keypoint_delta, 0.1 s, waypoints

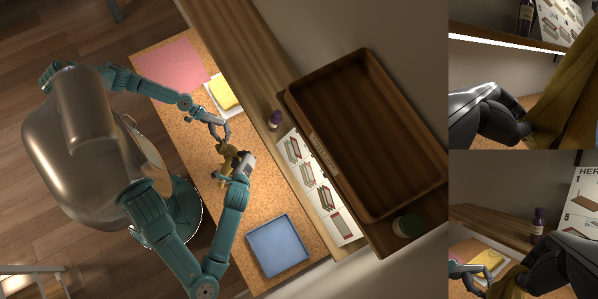R 31 1257 374, -36 79 50, 76 -6 64, 0, tips 13 46 121, 17 56 125, 4 57 125. L -17 1469 502, 23 60 -76, -97 9 -22, 0, tips 16 -45 122, 20 -57 125, 4 -54 124. Base. Camera 1698, -1 95 30, 100 1 0

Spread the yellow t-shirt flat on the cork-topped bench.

R501500500494500496501500502t506519491i503482492m500492496 L505511493500496497500496497t503482491i500518492m500507496
